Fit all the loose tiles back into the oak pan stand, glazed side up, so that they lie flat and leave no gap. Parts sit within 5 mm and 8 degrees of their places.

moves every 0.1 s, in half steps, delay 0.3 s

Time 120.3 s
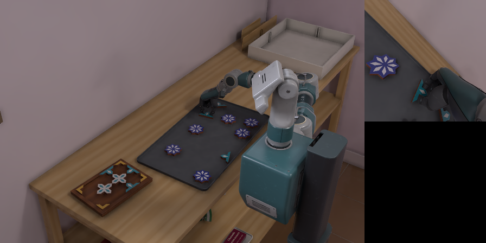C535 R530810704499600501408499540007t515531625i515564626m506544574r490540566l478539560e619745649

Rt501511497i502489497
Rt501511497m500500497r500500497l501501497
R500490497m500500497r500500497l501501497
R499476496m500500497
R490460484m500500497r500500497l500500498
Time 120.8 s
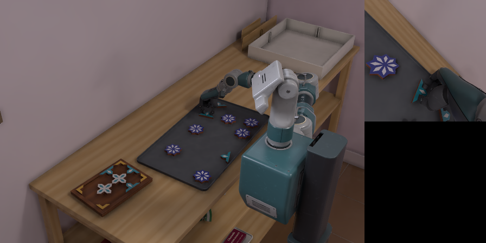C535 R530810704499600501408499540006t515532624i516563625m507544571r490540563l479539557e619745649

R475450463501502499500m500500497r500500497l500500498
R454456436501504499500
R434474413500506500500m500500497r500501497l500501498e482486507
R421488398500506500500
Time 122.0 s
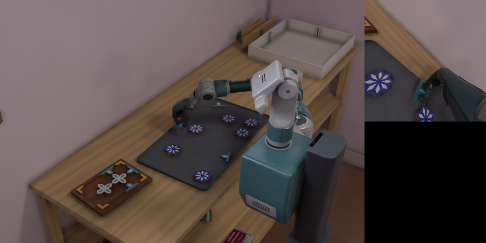C535 R495800662499600502413498549006t516532624i516563625m507545563r490541557l478541551e597742653

R420500394500506500500
R420500394500508500500e390502471
R420498394501508501500e384496460
R420498394501506501500
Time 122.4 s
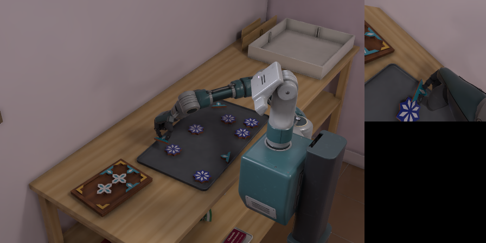C535 R477800640499600502415498553006t516533624i516563625m507545563r490543556l478542551e574743651

R420500396500506500500
R420498396500508500500
R420498394501508501500e394504419
R420498394501506501500e404502412
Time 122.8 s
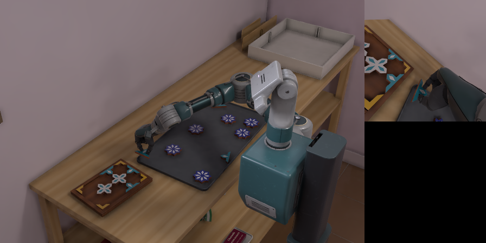C535 R459800618499600502418498558006t516533624i516563625m507545563r490543556l478542551e549744641

R421498395501506501500e408502402
R421502395500506500500e416504392
R421502395500506500500e420508379
R427504404501506501500e437508380
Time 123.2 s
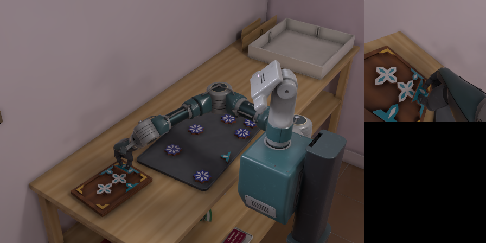C535 R441799596499600502422498562006t516533624i516563625m507545563r490543556l478542551e528744623

R442512422501506501500
R461516446500504503500
R479520470
R490514490
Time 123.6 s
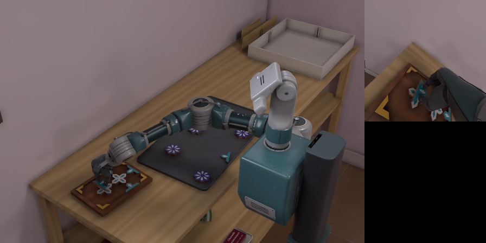C535 R426800577500600503424498565006t516533624i516563625m507545563r490543556l478542551e516745603

R499506499
hold
hold
hold
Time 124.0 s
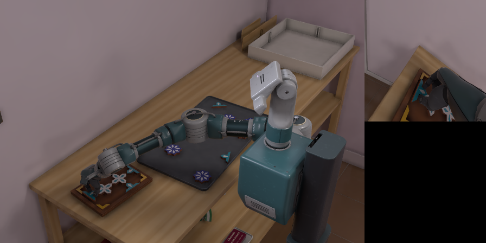C535 R419804569499600503426498567006t516533624i516563625m507545563r490543556l478542551e512748591

hold
R504500501
R504500504
hold
hold
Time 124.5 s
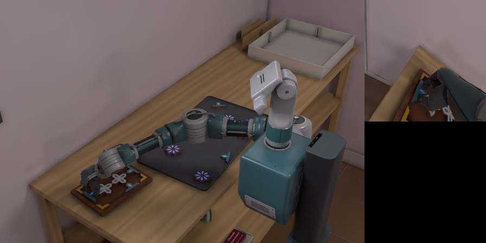C535 R419804569499600503426498567006t516533624i516563625m507545563r490543556l478542551e512748592

hold
R503506497
R503512497
R503512497
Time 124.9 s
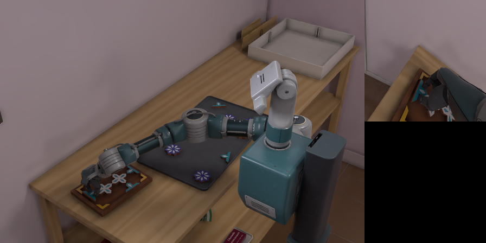C535 R420804570499600503426498567006t516533624i516563625m507545563r490543556l478542551e512748592

R500510497
R500508497e501520493
R501506499
hold
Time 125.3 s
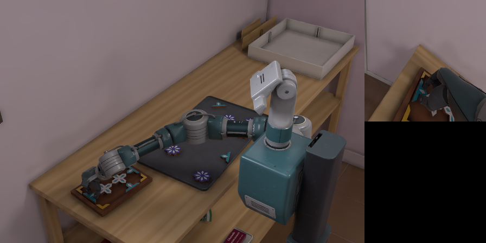C535 R419807569499600503426498567006t516533624i516563625m507545563r490543556l478542551e512750591

hold
hold
Rt500505499i500495499
Rt500499500i500499500
Ri500501500
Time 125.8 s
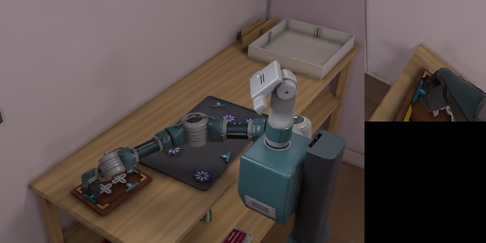C535 R419808569499600503426497567006t516533624i516563625m507545563r490543556l478542551e512752591

Rt500498500i500502500
Rt500498500i500502500
Rt500498500i500503500
Rt500494500i500504500m500499504r500499504l500500502
Rm500500506l500499503
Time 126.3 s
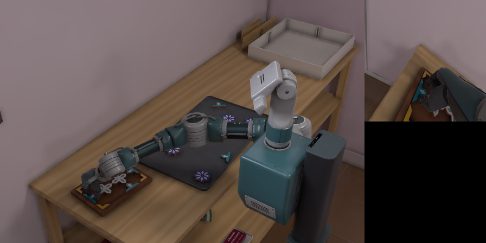C535 R419808569499600503426498567010t516530624i516565625m507545563r490543556l478542551e512752591

Rm500500506r500498507l501498506
Rt499498500m500500506
R501492499m499499505r500501503l500500503
R503478500r500500502l500500502
